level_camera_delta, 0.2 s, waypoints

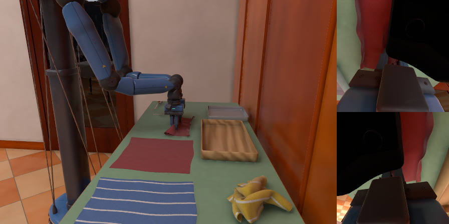R 27 450 1214, 1 100 1, 99 -1 -13, 12. L 44 449 1331, 1 100 0, -99 1 13, 28. Base. Camera 468, 0 29 96, 100 1 0

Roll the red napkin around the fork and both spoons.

R500499500499500497497 L500498500500500498496 B500500500
